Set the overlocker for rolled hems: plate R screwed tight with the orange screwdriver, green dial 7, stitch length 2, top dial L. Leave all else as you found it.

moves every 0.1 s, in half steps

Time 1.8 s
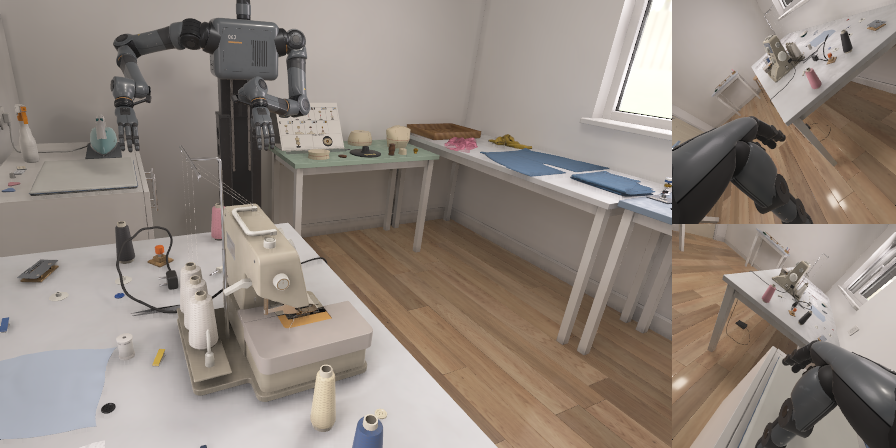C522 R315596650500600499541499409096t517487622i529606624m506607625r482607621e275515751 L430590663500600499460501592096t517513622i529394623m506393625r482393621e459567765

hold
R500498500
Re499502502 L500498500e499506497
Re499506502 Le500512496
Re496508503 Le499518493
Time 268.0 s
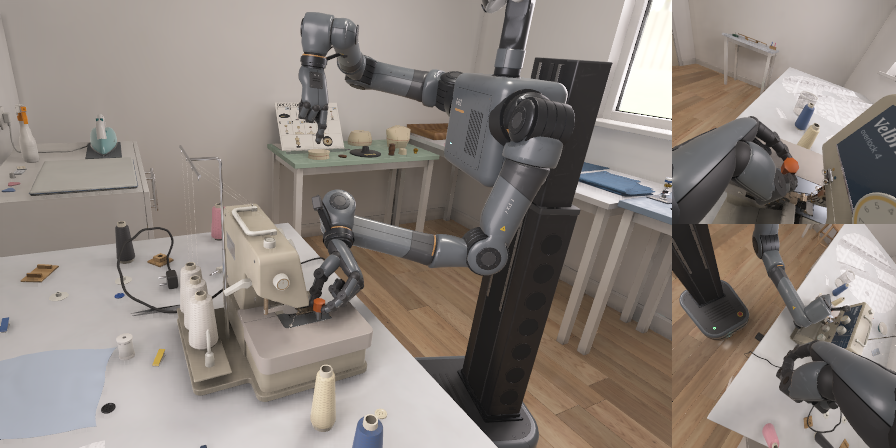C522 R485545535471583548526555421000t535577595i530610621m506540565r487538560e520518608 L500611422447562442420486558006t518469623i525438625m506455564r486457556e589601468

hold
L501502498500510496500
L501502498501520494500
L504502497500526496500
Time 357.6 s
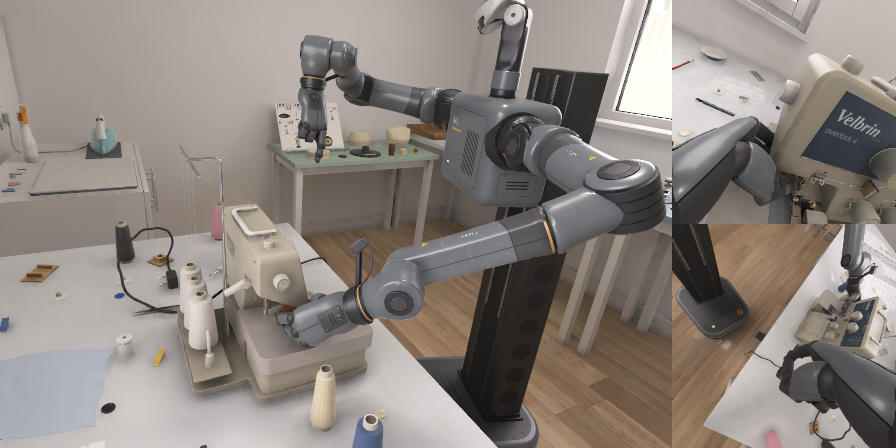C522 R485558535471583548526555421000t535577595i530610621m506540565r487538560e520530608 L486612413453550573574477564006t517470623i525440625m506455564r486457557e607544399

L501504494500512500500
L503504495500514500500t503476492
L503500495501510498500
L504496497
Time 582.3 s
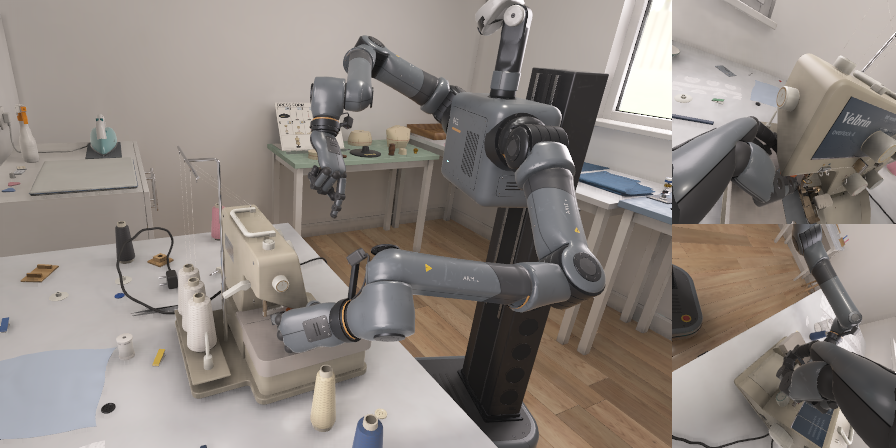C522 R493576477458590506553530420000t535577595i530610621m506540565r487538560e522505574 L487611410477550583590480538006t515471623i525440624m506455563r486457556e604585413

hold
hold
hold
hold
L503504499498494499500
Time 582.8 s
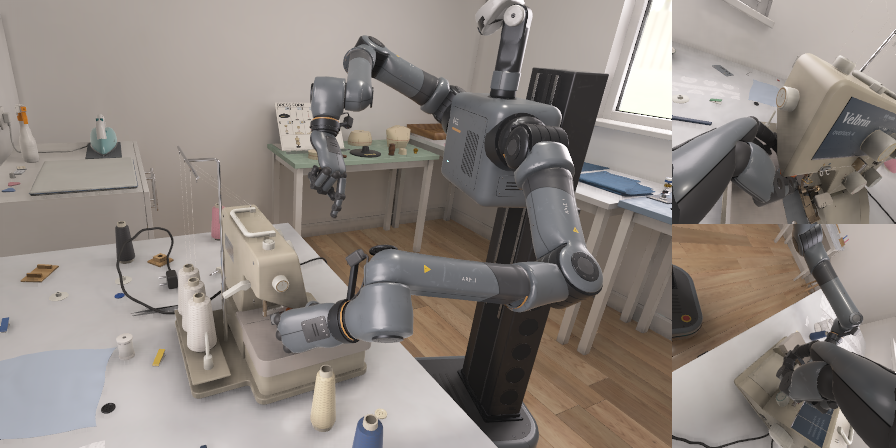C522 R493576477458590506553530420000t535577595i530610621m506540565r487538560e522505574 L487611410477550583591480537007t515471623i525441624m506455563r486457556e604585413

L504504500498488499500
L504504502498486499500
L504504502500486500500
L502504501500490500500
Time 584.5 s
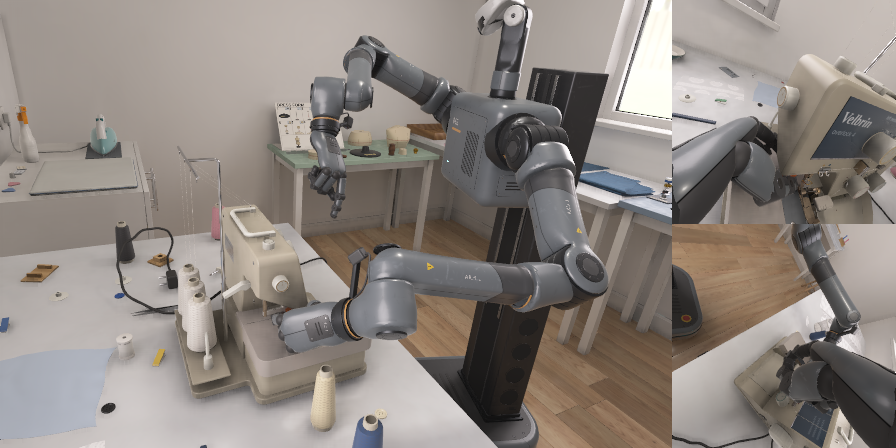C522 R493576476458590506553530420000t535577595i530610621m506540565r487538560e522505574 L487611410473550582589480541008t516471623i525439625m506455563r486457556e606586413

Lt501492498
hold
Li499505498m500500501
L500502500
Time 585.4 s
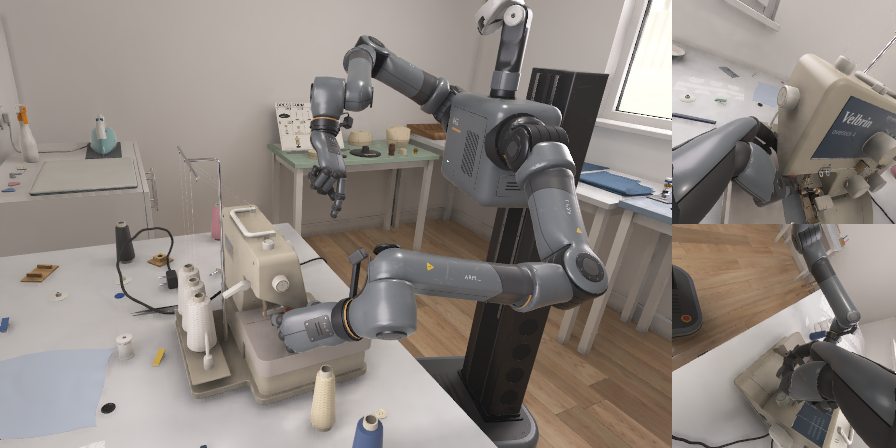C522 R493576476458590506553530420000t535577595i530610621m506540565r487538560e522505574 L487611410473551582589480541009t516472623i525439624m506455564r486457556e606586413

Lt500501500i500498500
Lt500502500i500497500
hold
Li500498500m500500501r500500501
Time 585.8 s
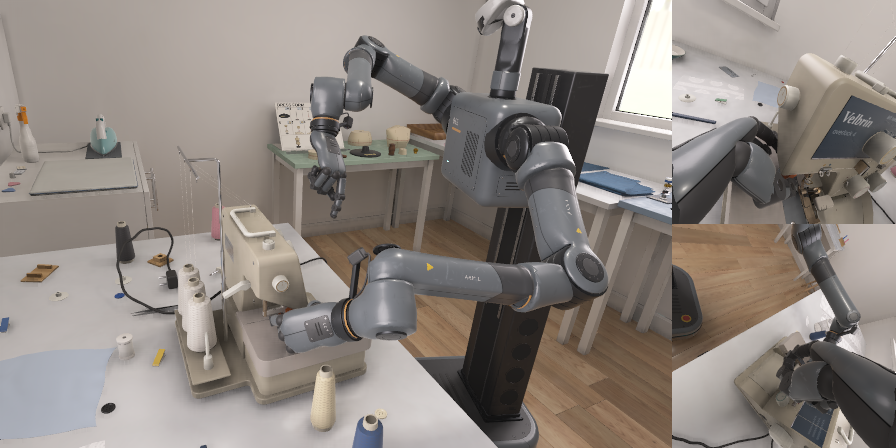C522 R493576476458590506553530420000t535577595i530610621m506540565r487538560e522505574 L487611410473551582589480541012t516474623i525436625m506455564r486457556e606586413

Li500498500m500501505r500501505
Li500498500m500502507
Lt501500500m500501507r500501505
Lm500500506r500501505
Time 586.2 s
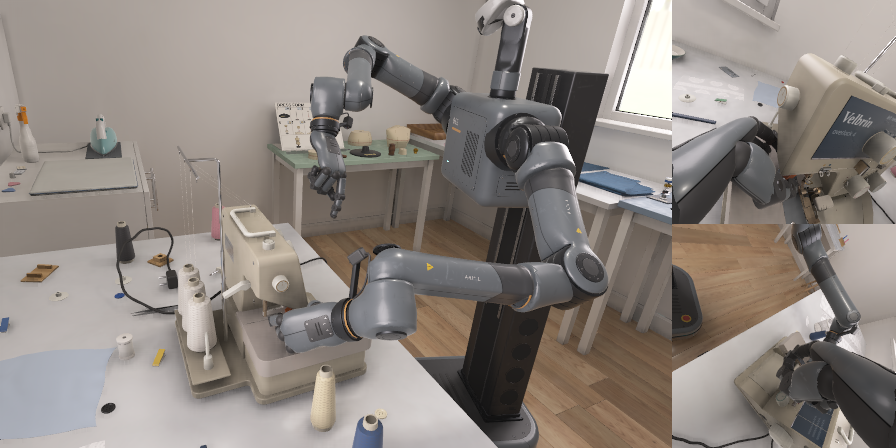C522 R493576476458590506553530420000t535577595i530610621m506540565r487538560e522505574 L487611410473551582589480541013t516475623i525434625m506457571r487458561e606585413

Li500499500r500501505
hold
hold
Lr500500501
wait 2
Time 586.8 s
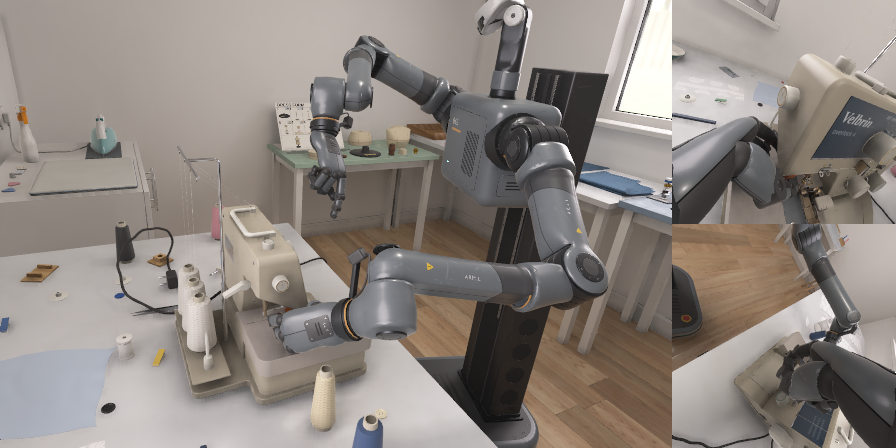C522 R493576476458590506553530420000t535577595i530610621m506540565r487538560e522505574 L487611410473551582589480541014t517475623i525433625m506456574r487459566e606585413

L502500501500488500500m500500501e520494496
L504500502498476499500
L507500503498468499500
L507500503500466500500
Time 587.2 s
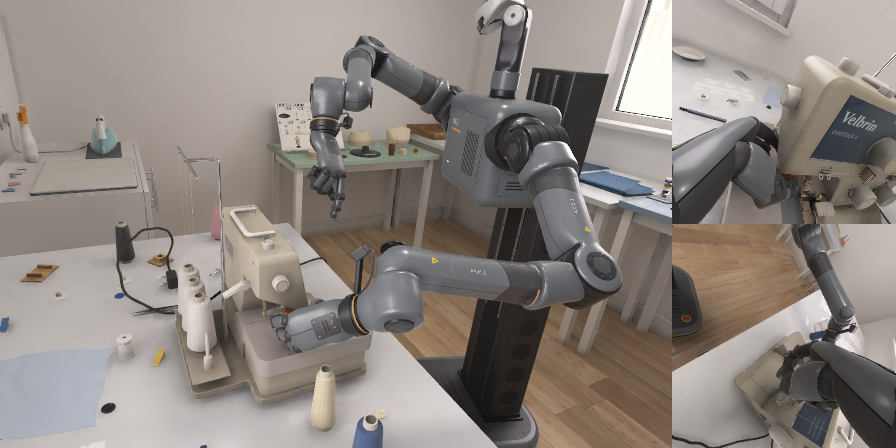C522 R493576476458590506553530420000t535577595i530610621m506540565r487538560e522505574 L487611410464551578583480551014t517475623i525433625m506456575r487459567e613585413

L505500504502468501500
L505500504500468500500
L505500504500470500500
L504498506500472500500
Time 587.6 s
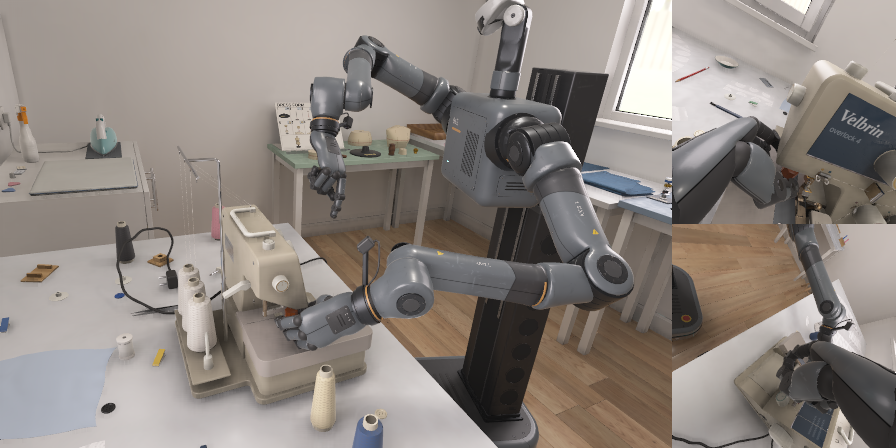C522 R493576476458590506553530421000t535577595i530610621m506540565r487538560e522505574 L487611410447551567569480570014t517475623i525433625m506456575r487459567e620588416

L503498504500472500500
L504500502500476500500
L502500501500486500500
hold
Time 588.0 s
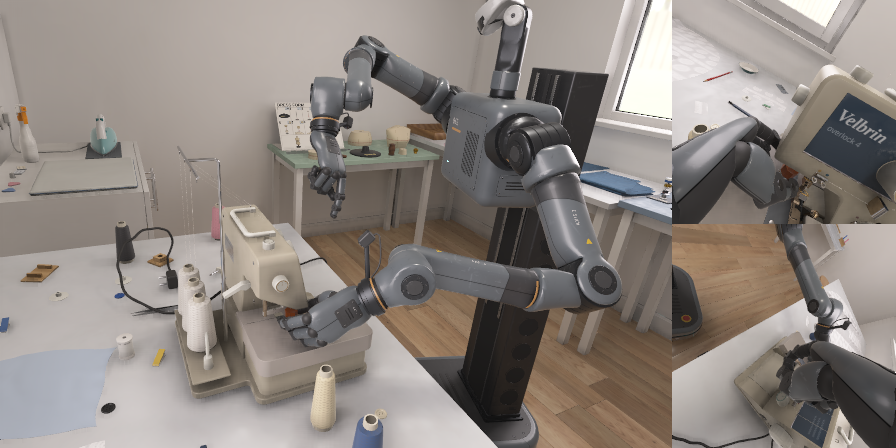C522 R493576476458590506553530420000t535577595i530610621m506540565r487538560e522505574 L488611411435551556555480581014t517475623i525433625m506456575r487459567e621595423

hold
hold
hold
L501500503500490500500
L502500505500478500500
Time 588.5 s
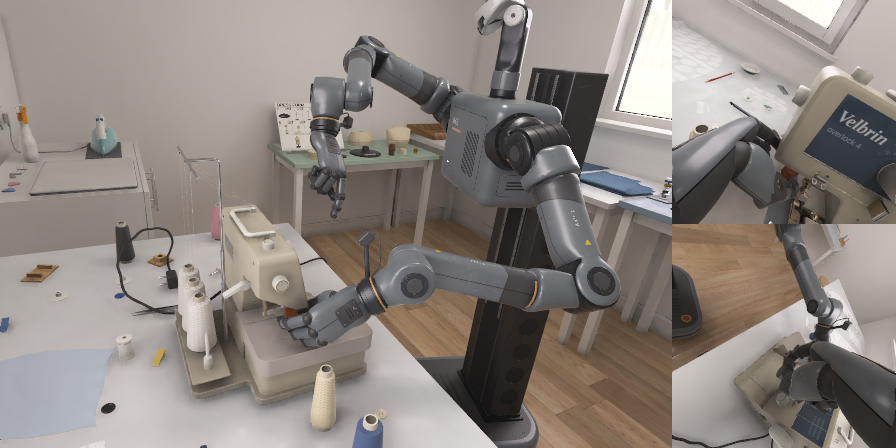C522 R493576476458590506553530421000t535577595i530610621m506540565r487538560e522505574 L488611411434551554552480583014t517475623i525433625m506456575r487459567e621596425

L502500505499476502500
L503500504499480502500
L501500503500488500500
hold
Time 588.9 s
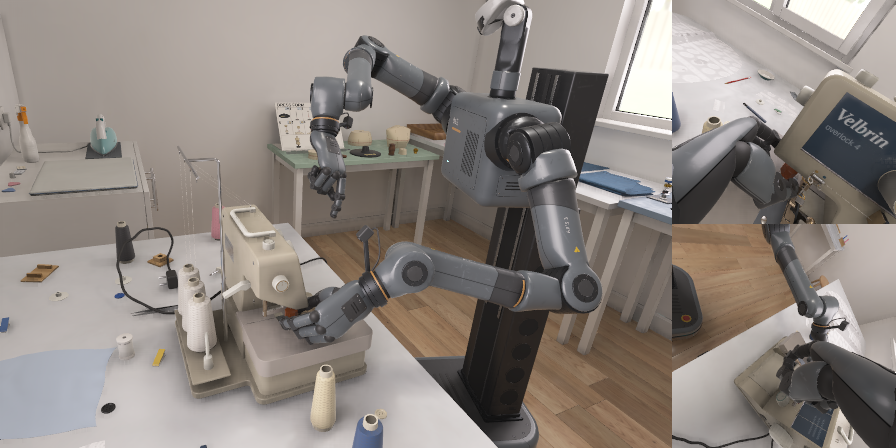C522 R493576477458590506553530420000t535577595i530610621m506540565r487538560e522505574 L488611411426551544540480590014t517475623i525433625m506456575r487459567e620602433

hold
hold
hold
L501500503500494500500t500498500i500502500
L501500503500488500500t500496500i500504500
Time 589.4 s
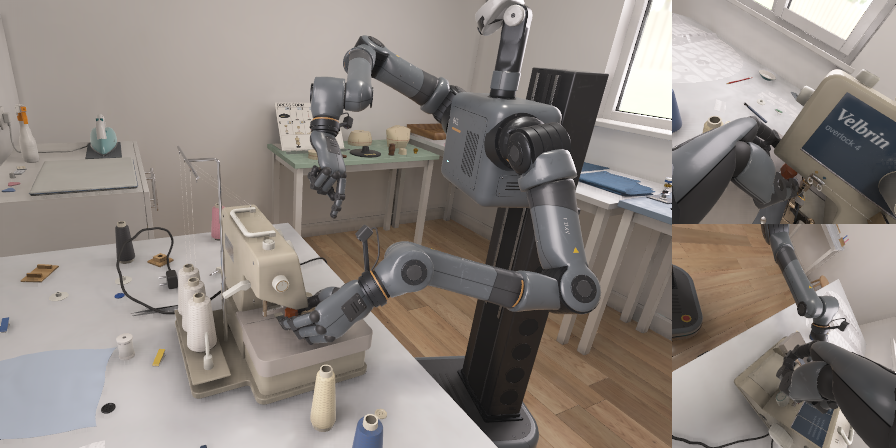C522 R493576476458590506553530420000t535577595i530610621m506540565r487538560e522505574 L488611411426551544539480590014t517474623i525433625m506456575r487459567e619603434

hold
Lt500501500i500504500
Li499504500
Li500504500
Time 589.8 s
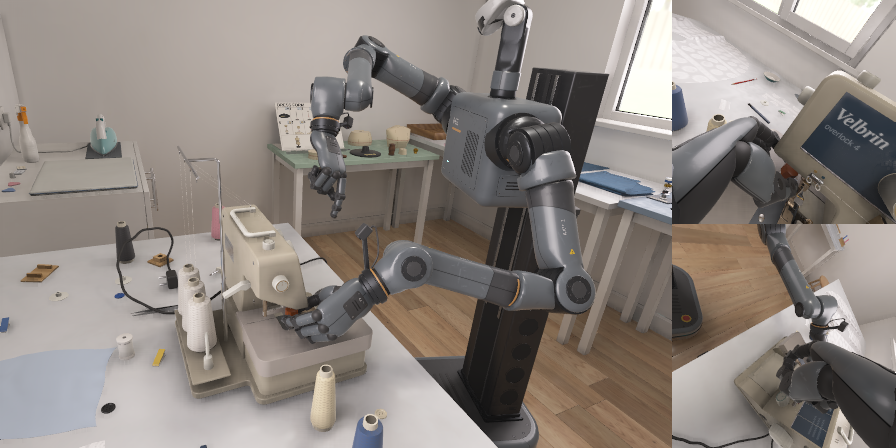C522 R493576476458590506553530420000t535577595i530610621m506540565r487538560e522505574 L488611411424551540535480592011t516474624i525438625m506456575r487459567e619604436

Li499504500
Lt501498500i500501500
Lt501489498i499508497m500500498r500500499
Lt502480495i499517493m500500497r500500497
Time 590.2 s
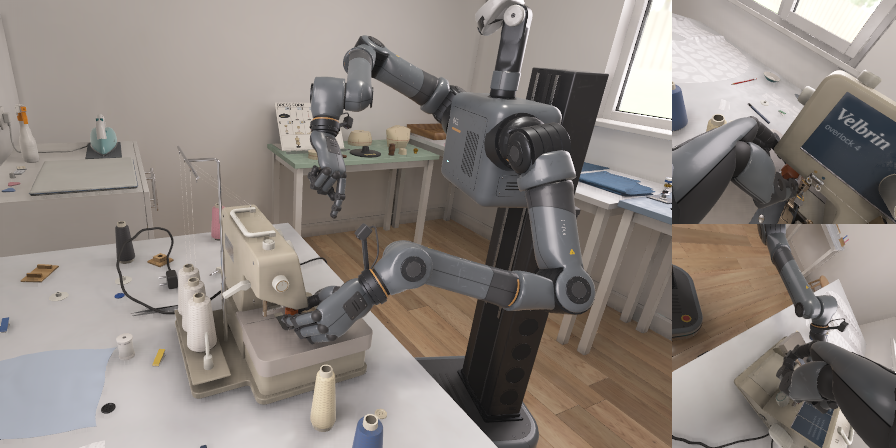C522 R493576476458590506553530420000t535577595i530610621m506540565r487538560e522505574 L488611411424551540535480592010t516474624i525440625m506456575r487459566e619604436

Lt503474492i498522490m500500497
Lm500500497r500500497
Lt505474492i498521490m500500497r500500497
Lm500500497r500500497
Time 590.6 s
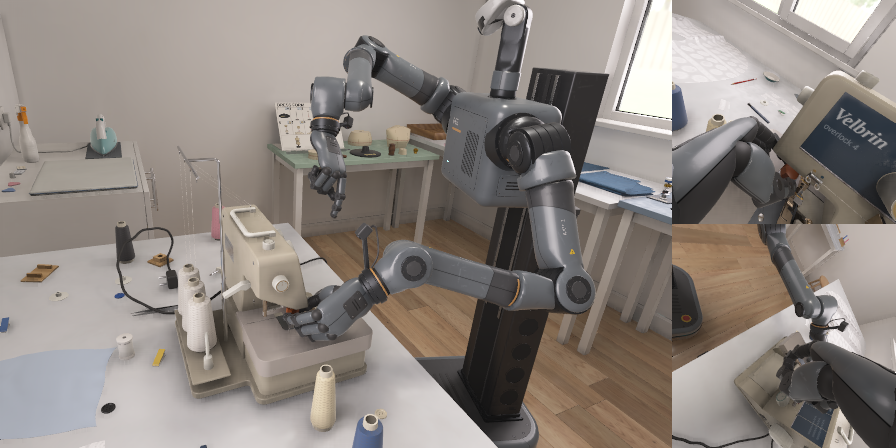C522 R494576477458590506553530420000t535577595i530610621m506540565r487538560e522505574 L488611411424551540535480591007t514472623i524442624m506456571r487459563e619604436

Lm500500497r500500497
L500502496508500497500m500500497r500500497
L499502493516504494500
L496502494511508496500t506475492m500500497r500499498
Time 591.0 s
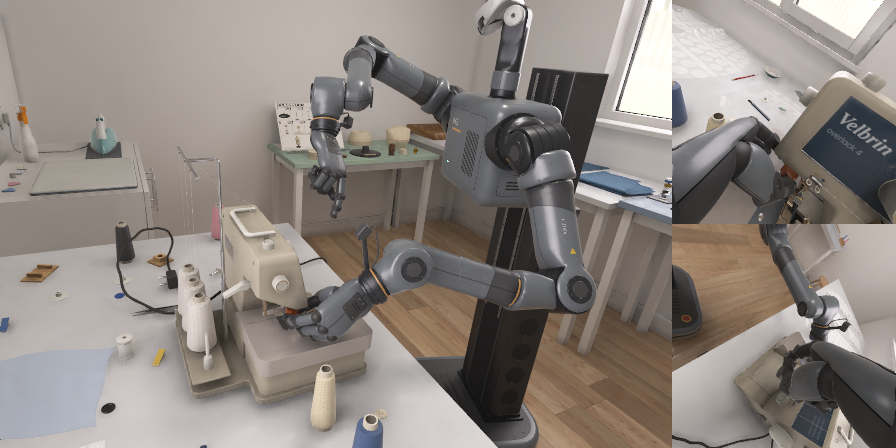C522 R493576477458590506553530420000t535577595i530610621m506540565r487538560e522505574 L488611411425550544536474590006t514472623i524442624m506456567r487459559e618603434

L498502495504512497500t506478493i498519492m500500497r500499498
L498502495500518500500t506480494i499517493
L497502496500520500500t505477492i498519491m500499498r500499499
L499502497500514500500t504475491i498522489
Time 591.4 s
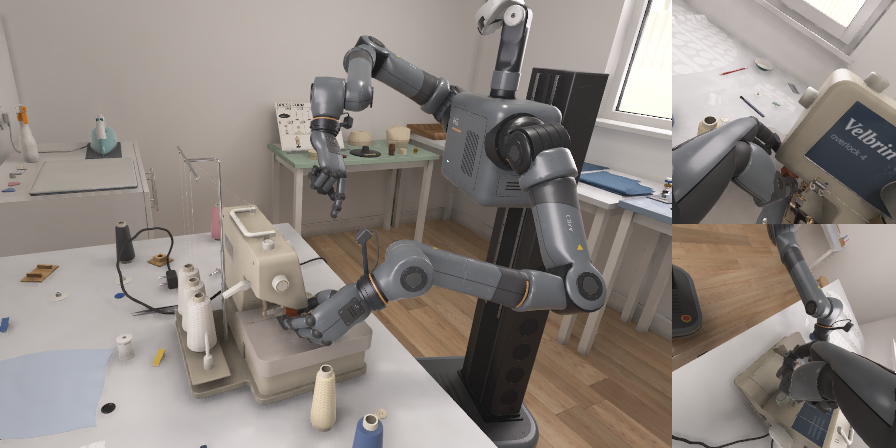C522 R493576477458590506553530420000t535577595i530610621m506540565r487538560e522505574 L488611410431549553546472584007t516472623i525441624m506456564r487458557e619599428

Lt503478493i498519491r500499499
L500502500t504477492i498521490
Lt505476492i498522490
hold
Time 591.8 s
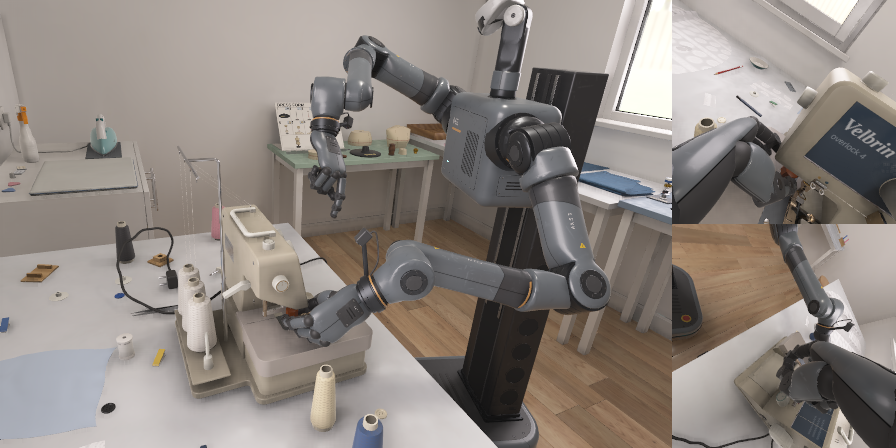C522 R493576477458590506553530420000t535577595i530610621m506540565r487538560e522505574 L488611410433549555548472583007t515472623i525441624m506455563r486457556e619598426

hold
L498504499500508500500
L498504499500516500500
L497504496500518500500
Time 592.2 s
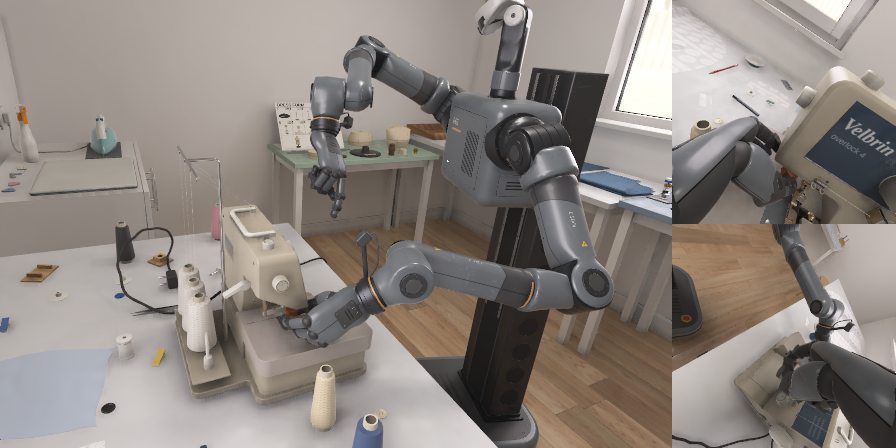C522 R494576477458590506553530420000t535577595i530610621m506540565r487538560e522505574 L488611411436549559553473580007t516472623i525441624m506455563r486457556e619596424

L497504496501518498500e498470468
L497504496501518498500
L498502499500518500500
L498502499
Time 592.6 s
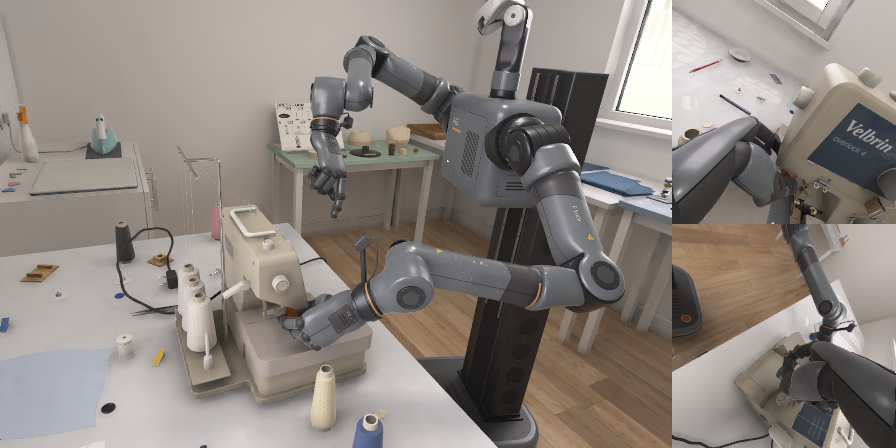C522 R494576476458590506553530420000t535577595i530610621m506540565r487538560e522505574 L487611410444549567563472573007t516472623i525441624m506455563r486457556e618590418

hold
hold
hold
hold
